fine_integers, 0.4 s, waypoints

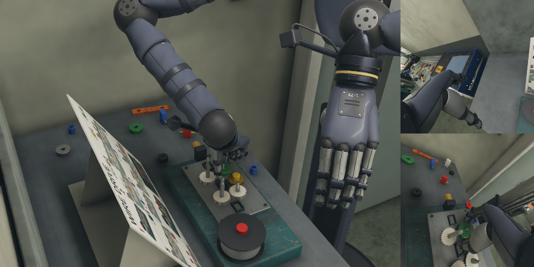R 227 -294 958, 0 0 -100, -100 8 0, 47, tips 15 15 125, 24 77 126, 7 78 126, -10 41 65, -22 39 58. L 503 -78 1239, 0 0 -100, -100 0 0, 96, tips 15 12 123, 21 -106 124, 4 -106 125, -13 -107 122, -28 -104 102. Camera 1074 -126 1739, -76 -20 -62, -26 97 0
22691,-29365,95831,21331,-23059,-40,4718,1483,1538,12458,2397,7722,12555,654,7791,12563,-1027,4102,6496,-2167,3947,5834,50278,-7787,123867,22216,-22212,-5,9600,1505,1196,12310,2112,-10563,12425,398,-10616,12531,-1256,-10692,12153,-2816,-10435,10223

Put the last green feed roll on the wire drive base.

22548,-29189,97818,21032,-23330,-44,5465,1483,1138,12458,2397,8122,12555,654,8191,12563,-1030,4013,6535,-2153,3957,5828,50281,-7785,123867,22214,-22214,-4,9600,1503,1195,12310,2112,-10563,12425,398,-10616,12531,-1257,-10692,12153,-2817,-10435,10223
